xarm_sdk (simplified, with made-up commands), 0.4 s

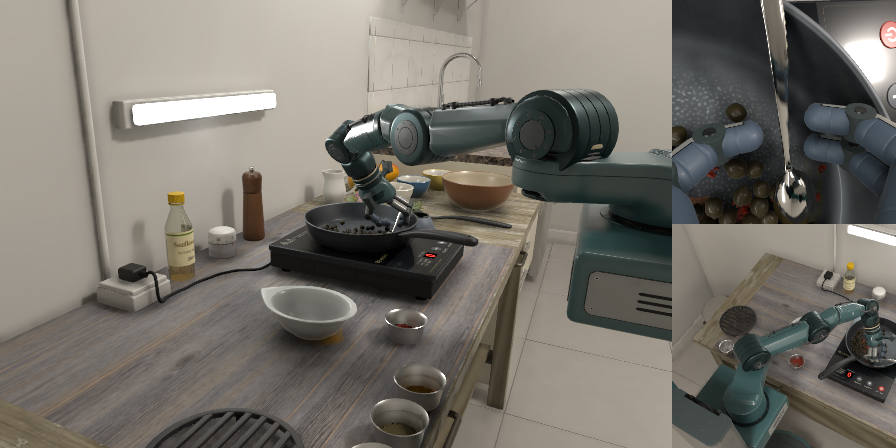R 516 -295 86, -33 -46 -83, -94 12 31, 20, tips 0 -18 108, 10 17 109, -10 17 109. Camera 159 744 426, 42 -86 -30, -90 -44 1
arm.set_servo_cartesian([515.7, -295.2, 85.7, 159.6, -28.2, -87.1])
arm.set_gripper_position(164)
arm.move_thumb(0.0, -18.1, 108.4)
arm.move_index(9.7, 16.8, 109.0)
arm.move_middle(-9.7, 16.8, 109.1)

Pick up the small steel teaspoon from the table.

arm.set_servo_cartesian([513.3, -298.1, 80.1, 159.7, -28.3, -87.1])
arm.move_thumb(0.0, -17.9, 109.2)
arm.move_index(9.7, 16.0, 108.9)
arm.move_middle(-9.7, 16.4, 109.0)
